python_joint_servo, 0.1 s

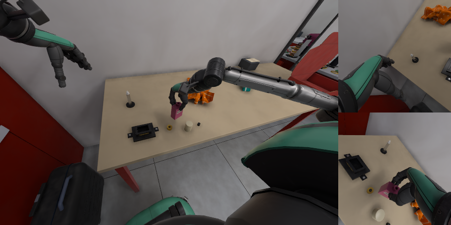R joints 51 84 -44 132 66 -62 36, 445 -253 120, -1 0 -100, 97 26 -1, 24, tips 15 26 124, 24 65 125, 7 65 125, -9 41 58, -21 41 52. L joints 99 37 -70 90 79 -76 18, 585 76 257, 0 1 -100, -82 57 0, 96, tips 15 12 123, 21 -106 124, 4 -106 125, -13 -107 122, -28 -104 102. Torso joints 228. Camera 139 -38 459, 60 -34 -72, -44 -90 6
right.servo_j([0.897, 1.465, -0.762, 2.304, 1.157, -1.084, 0.622])
right.gripper.move(0.024)
right.move_thumb(0.015, 0.026, 0.124)
right.move_index(0.024, 0.065, 0.125)
right.move_middle(0.007, 0.065, 0.125)
right.move_ring(-0.009, 0.041, 0.058)
right.move_little(-0.021, 0.041, 0.052)
left.servo_j([1.719, 0.648, -1.213, 1.578, 1.375, -1.318, 0.309])
left.gripper.move(0.096)
left.move_thumb(0.015, 0.012, 0.123)
left.move_index(0.021, -0.106, 0.124)
left.move_middle(0.004, -0.106, 0.125)
left.move_ring(-0.013, -0.107, 0.122)
left.move_little(-0.028, -0.104, 0.102)
torso.move(0.228)

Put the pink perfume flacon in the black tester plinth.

right.servo_j([0.997, 1.194, -0.841, 2.346, 0.925, -1.382, 0.917])
right.gripper.move(0.009)
right.move_thumb(0.019, 0.059, 0.111)
right.move_index(0.021, 0.047, 0.119)
right.move_middle(0.006, 0.049, 0.118)
right.move_ring(-0.010, 0.042, 0.057)
left.servo_j([1.721, 0.649, -1.212, 1.578, 1.376, -1.319, 0.308])
